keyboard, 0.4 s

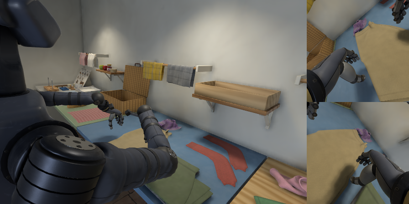R -2 459 870, 1 100 4, 35 -4 94, 56, tips 15 12 124, 21 82 125, 4 82 125, -12 83 121, -27 84 109. L -211 445 982, 3 100 3, -65 5 -75, 56, tips 15 -11 125, 21 -82 125, 4 -83 125, -12 -83 122, -27 -85 109. Base. Camera 556, 1 27 96, 100 -5 0

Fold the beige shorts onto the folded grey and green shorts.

R> d1 f19 w3 k1 e6 j1 L> d28 f22 w27 k1 e7 j1 x1
